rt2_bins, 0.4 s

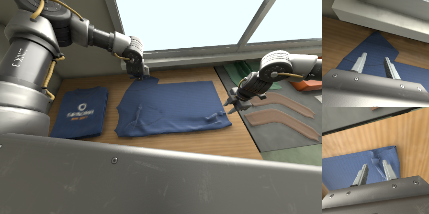R 448 -342 80, 0 0 -100, -97 -23 0, 43. L 615 185 109, 55 13 -83, 23 -97 0, 50. Base. Head 6 60. Camera 116 6 612, 49 5 -87, 10 -99 0

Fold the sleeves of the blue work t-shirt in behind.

0 139 130 128 125 128 147 156 131 129 126 128 126 128 138 128 128 128 128 128
